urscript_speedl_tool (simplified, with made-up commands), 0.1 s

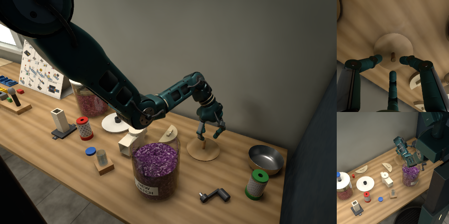R 159 577 647, 0 100 -1, -97 0 22, 43, tips 0 -36 153, 23 13 153, -23 13 153. Base. Camera 671, 0 58 81, 100 0 0

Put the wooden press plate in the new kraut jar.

speedl(in_tool([0.000, 0.000, 0.000, 0.00, 0.00, 0.00]), a=5)
rq_move(197)
set_thumb([0.000, 0.000, 0.000])
set_index([0.000, 0.000, 0.000])
set_middle([0.000, 0.000, 0.000])
set_base([0.000, 0.000, 0.00])
